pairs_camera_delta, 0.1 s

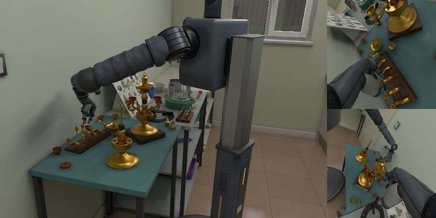R 59 -266 1506, -3 94 33, -83 16 -53, 25, tips 15 19 124, 15 74 125, 6 44 74, -10 40 66, -21 40 59. L -389 62 1390, -22 97 8, -36 0 -93, 9, tips 15 -29 124, 16 -63 125, 6 -44 75, -10 -40 66, -21 -39 60. Base. Camera 656, 3 -94 -33

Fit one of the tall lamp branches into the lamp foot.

R: position x=+0 y=+0 z=+0 grip=-1 thumb thumb_x=+0 thumb_y=+0 thumb_z=+0 index index_x=+0 index_y=+0 index_z=+0 middle middle_x=+0 middle_y=+0 middle_z=-1 ring ring_x=+0 ring_y=+0 ring_z=+0 little little_x=+0 little_y=+0 little_z=+0 | L: position x=+1 y=+13 z=+6 rotation rx=+0.0 ry=-0.4 rz=-0.2 grip=+1 index index_x=+0 index_y=-1 index_z=+0 middle middle_x=+0 middle_y=+1 middle_z=+0 ring ring_x=+0 ring_y=+0 ring_z=+0 little little_x=+0 little_y=+0 little_z=+0 | base forward=+0 left=+0 turn_left=+0.0
